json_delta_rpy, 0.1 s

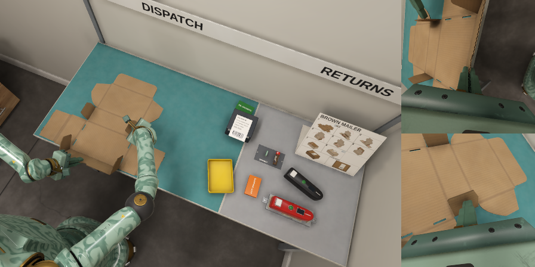R 648 -114 53, 35 54 -76, 94 -21 28, 0. L 416 28 54, 56 -27 -78, -81 0 -59, 3. Base. Camera 278 -531 1235, 36 10 -93, 38 -92 5

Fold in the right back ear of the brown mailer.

{"right": {"position": {"x": 0.3, "y": 8.3, "z": -10.5}}, "left": {"position": {"x": 3.5, "y": 0.2, "z": 1.4}, "rotation": {"roll": 0.0, "pitch": 3.7, "yaw": -0.1}, "grip": 0.00}}
